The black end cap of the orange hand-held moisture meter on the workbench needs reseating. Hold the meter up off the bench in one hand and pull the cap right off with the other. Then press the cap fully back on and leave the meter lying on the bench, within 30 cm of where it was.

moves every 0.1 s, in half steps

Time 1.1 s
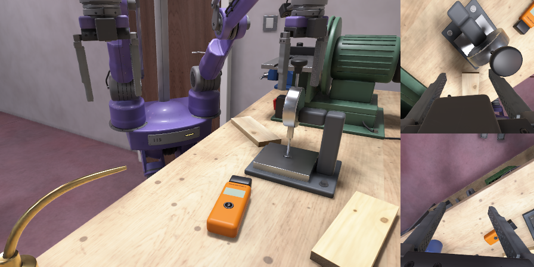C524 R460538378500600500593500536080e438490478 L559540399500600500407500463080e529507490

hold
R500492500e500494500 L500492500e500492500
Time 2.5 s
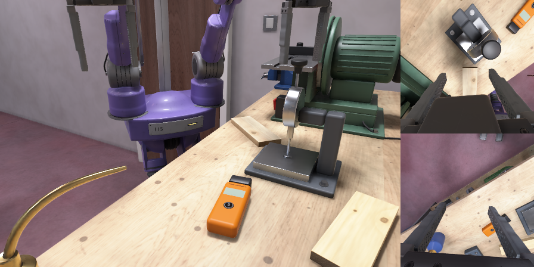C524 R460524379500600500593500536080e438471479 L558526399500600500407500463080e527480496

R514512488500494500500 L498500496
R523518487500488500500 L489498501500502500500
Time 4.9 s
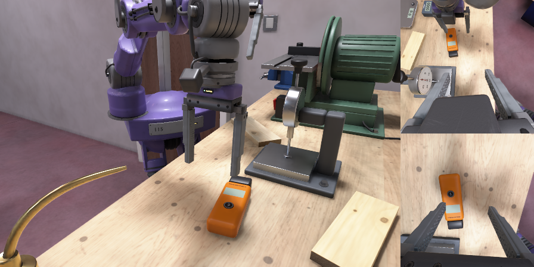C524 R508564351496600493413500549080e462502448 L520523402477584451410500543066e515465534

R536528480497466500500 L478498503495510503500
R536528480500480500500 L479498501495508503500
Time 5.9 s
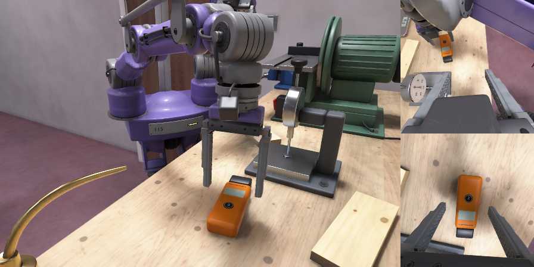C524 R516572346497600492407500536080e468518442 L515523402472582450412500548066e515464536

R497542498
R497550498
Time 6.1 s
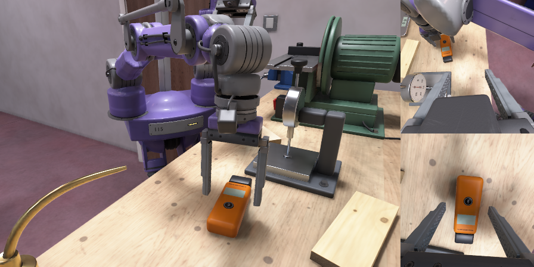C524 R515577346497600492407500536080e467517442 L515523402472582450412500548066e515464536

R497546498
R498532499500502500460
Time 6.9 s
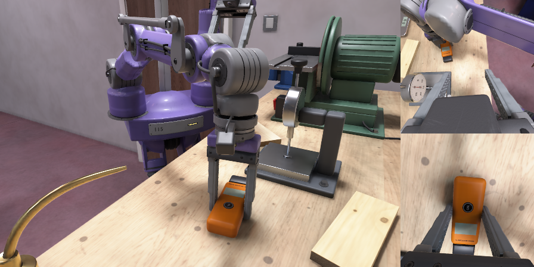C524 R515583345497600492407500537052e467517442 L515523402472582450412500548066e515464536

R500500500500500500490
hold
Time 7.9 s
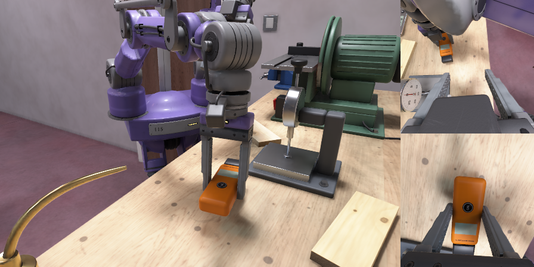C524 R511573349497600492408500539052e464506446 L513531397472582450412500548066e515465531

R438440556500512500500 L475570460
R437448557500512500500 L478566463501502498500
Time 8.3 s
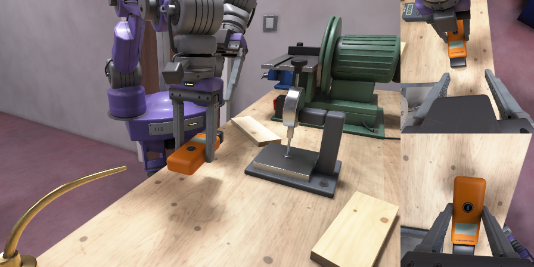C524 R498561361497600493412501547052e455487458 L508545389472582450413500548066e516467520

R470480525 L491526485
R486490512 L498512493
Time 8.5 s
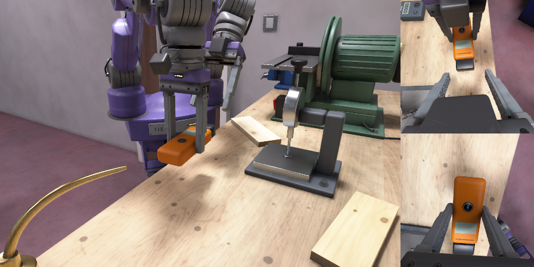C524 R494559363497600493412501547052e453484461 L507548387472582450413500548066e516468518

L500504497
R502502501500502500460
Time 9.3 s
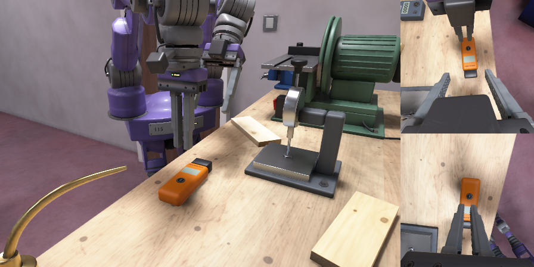C524 R494560364498600494412501548018e452484461 L507548387472582450412500548066e516468517

R494526495526500487540
R492532494536500480540
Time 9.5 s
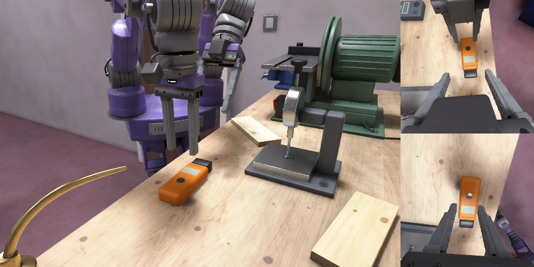C524 R493562364502600503412500548045e452487457 L507548387472582450412500548066e516468517

R492534494539500480535
R492530497536498480500
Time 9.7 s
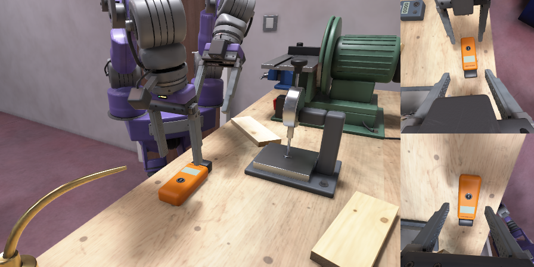C524 R493566363510598517412500548074e452494450 L507549387472582450412500548066e516468517

R494524498526498487500
R495518496513500493500
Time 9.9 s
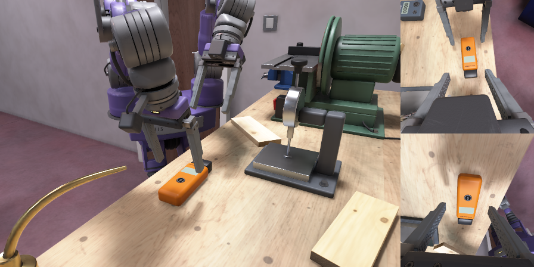C524 R492569363515595528412500548080e451501445 L507549387472582450412500548066e516468517

R497510498505500497500
hold
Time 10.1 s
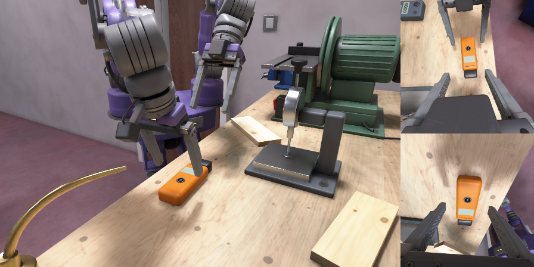C524 R491570362516594530412500548080e451503443 L507549387472582450413500548066e516468517

hold
hold
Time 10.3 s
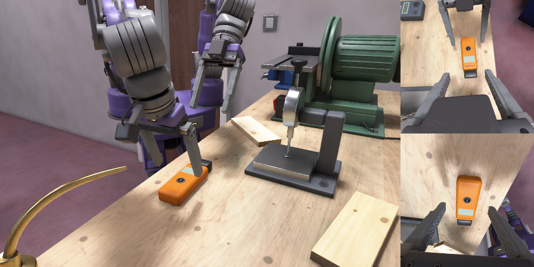C524 R491570362516594530412500548080e451503443 L507549387472582450413500548066e516468517

R503512502
R507528508
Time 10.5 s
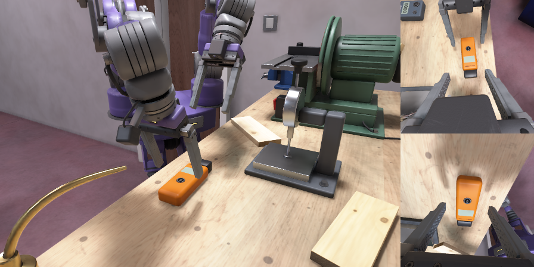C524 R492572363516594530412500548080e451503443 L507549387472582450413500548066e516468517

R509544515502502501500
R509552517
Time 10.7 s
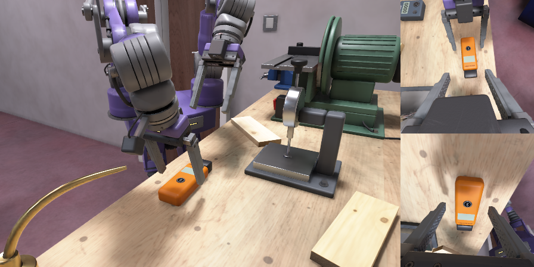C524 R493577364516594530412499548080e451502444 L507549387472582450413500548066e516468517

R509544515
R505532509500500500460
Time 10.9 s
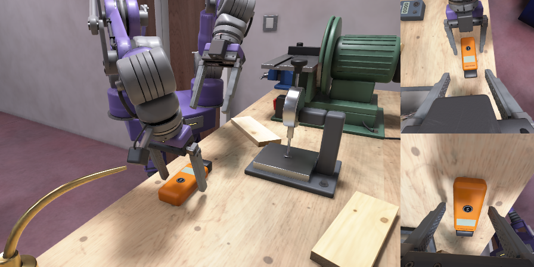C524 R494581366516594530412499548080e452502444 L507549387472582450413500548066e516468517

R503518505500500500460
R500508503500500500460
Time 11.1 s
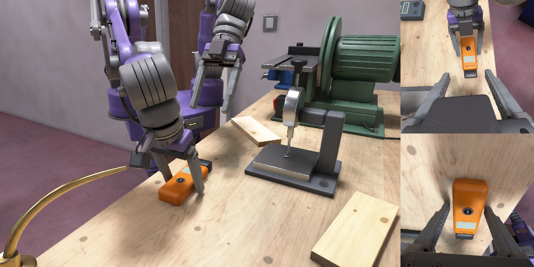C524 R494583366516594530412499548058e452502444 L507549387472582450413500548066e516468517

R500502500500500500460
R500500500500500500460
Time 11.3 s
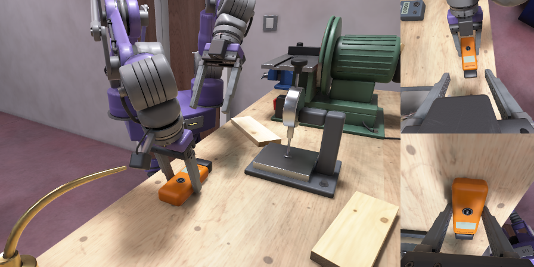C524 R494583366516594530412499548052e452502444 L507549387472582450413500548066e516468517

R500500500500500500490
R500500500500500500490
R500500500500500500490
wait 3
R498486499
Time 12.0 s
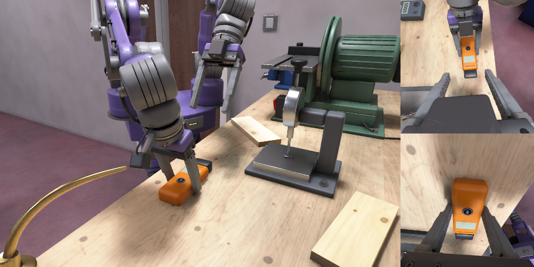C524 R494583366516594530412499548052e452502444 L507549387472582450413500548066e516468517

R498468499 L499500502
R498442499 L496500505
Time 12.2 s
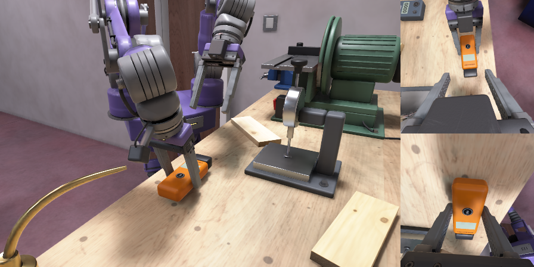C524 R494578366516594530412499548052e452501444 L507549387472582450412500548066e516468517

R500424500 L496500505
R499418502500498497500 L498498506
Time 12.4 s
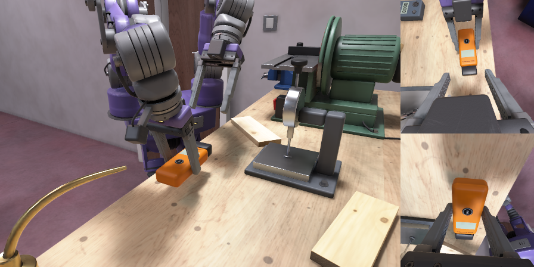C524 R494570366516594530412500548052e452500445 L506549388472582450412500548066e516468518

R500422503 L498498506
R500438503
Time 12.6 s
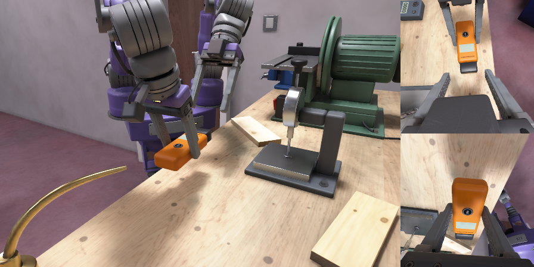C524 R494562366517594530412501548052e451498446 L506548388472582450412500548066e516468518

R502460501 L498500503
R500482500
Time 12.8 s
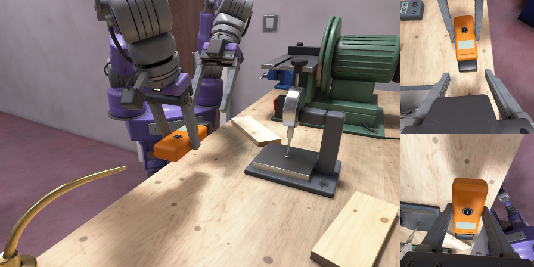C524 R494558366517594530412501548052e451498447 L506548389472582450412500548066e516468519

R500494500
hold
hold
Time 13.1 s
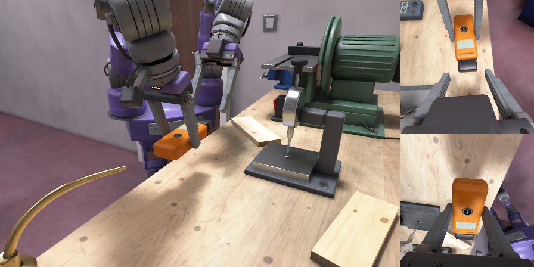C524 R494558366517594530412501548052e451498447 L506548389472582450413500548066e516468519

L497510495500498500500
L491520488
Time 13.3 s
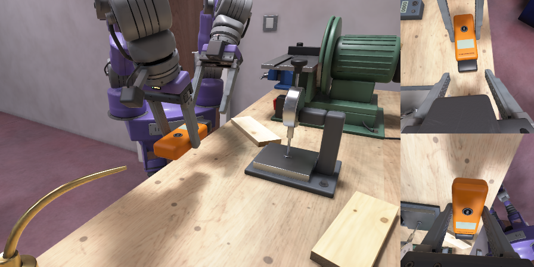C524 R494558367517594530412501548052e451498447 L505550388473582450412500548066e516468518

L488530480
L487536477
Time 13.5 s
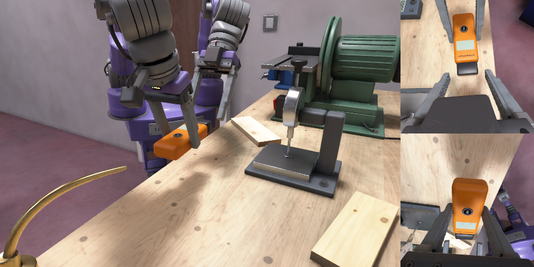C524 R494558366517594530412501548052e451498447 L504553386473582450412500548066e516469516

L489532481
L493524487498498499460
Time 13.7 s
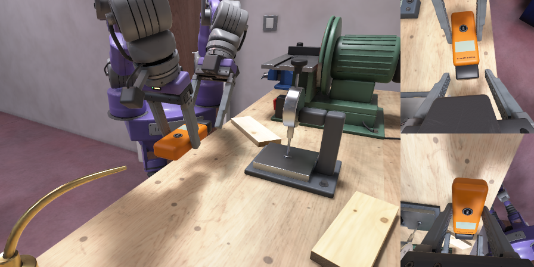C524 R494558366517594530412501548052e451498447 L503556384473582450412500548066e516470512

L496514492498498499460
L498506496500500500460
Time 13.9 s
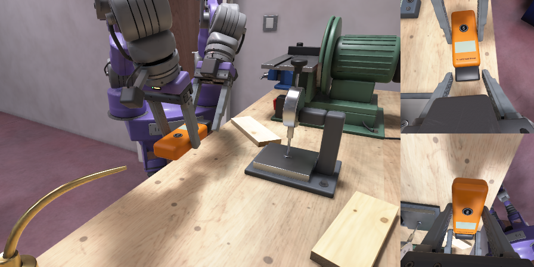C524 R494558366517594530412501548052e451498447 L503558383474582449412501547047e516470511

L500500500500500500460
L500500500500500500460
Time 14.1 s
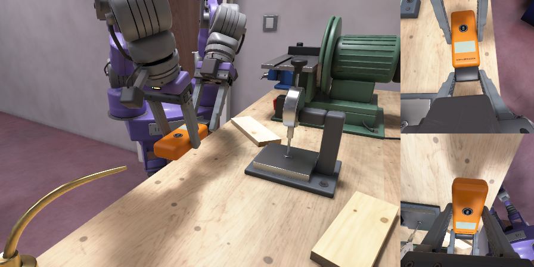C524 R494558366517594530412501548052e451498447 L503558383474582449412501547042e516471511

L500500500500500500490
L500500500500500500490
L500500500500500500490
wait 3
L503500505
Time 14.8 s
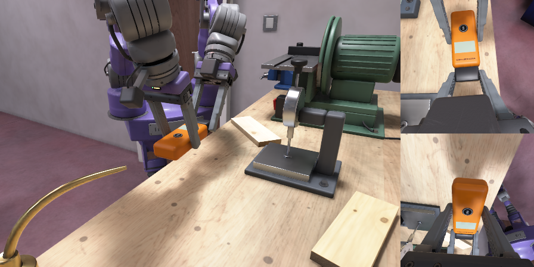C524 R494558366517594530412501548052e451498447 L502558383473582449412501547042e516471511

L505500509
L511500519
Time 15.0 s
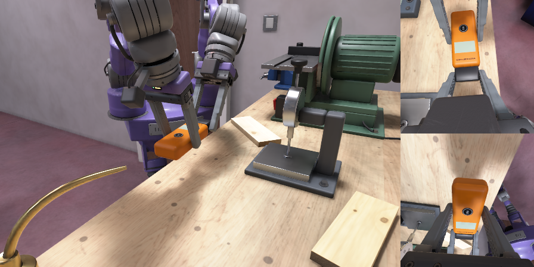C524 R494558367517594530412501548052e451497447 L503558383474582449412501547042e516470511

L516500531
L525498545
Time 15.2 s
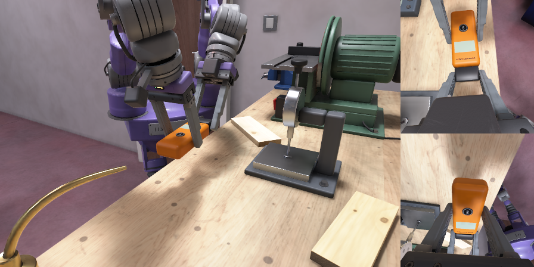C524 R494558367517594530412500547052e451497447 L504558386474582449412501547042e516470513

L528496552
L524500547
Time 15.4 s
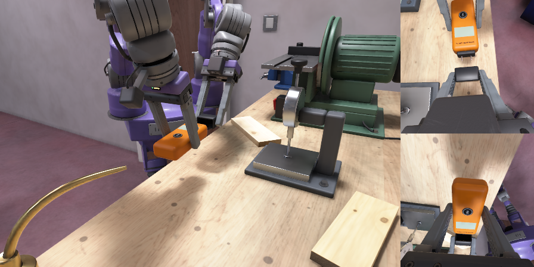C524 R494558366517594530412501548052e451498446 L507557391473582449412501547042e516468518

L522500537
L511500521
